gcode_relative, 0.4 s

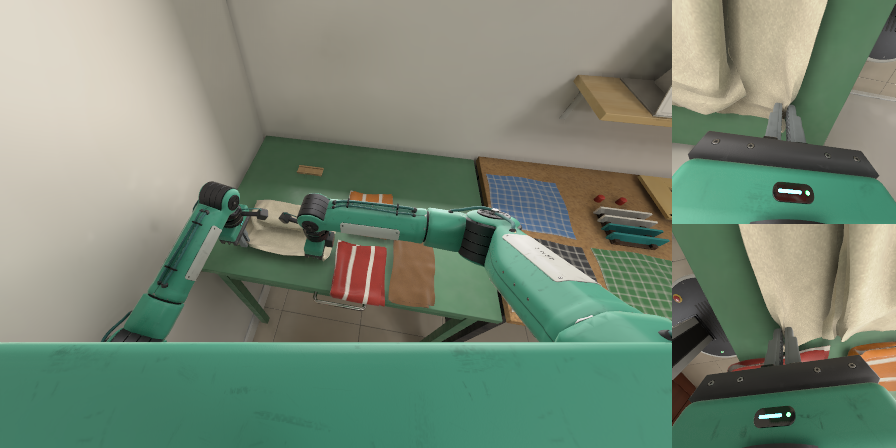R 499 51 812, 1 0 -100, 98 -18 1, 4. L 541 286 813, 0 0 -100, -98 18 0, 7. Base. Head 0 55. Camera 127 1 1505, 57 0 -82, 0 -100 0

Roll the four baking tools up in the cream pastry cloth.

T1 G91 G1 X0.0 Y-0.4 Z1.9 A0.0 B0.0 C0.0 S4.8
T2 G91 G1 X0.4 Y-0.1 Z1.0 A0.0 B0.0 C0.0 S5.9
